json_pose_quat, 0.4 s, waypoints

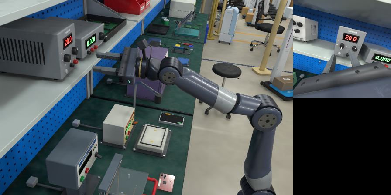R 677 88 1433, 99 10 0, 9 -86 50, 42. Camera 380 829 1778, 16 -85 -51, -97 -22 8
{"arm": {"position": [0.677, 0.088, 1.433], "rotation": [0.150, 0.672, 0.218, 0.691], "gripper": 0.042}}

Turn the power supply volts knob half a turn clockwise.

{"done": true}
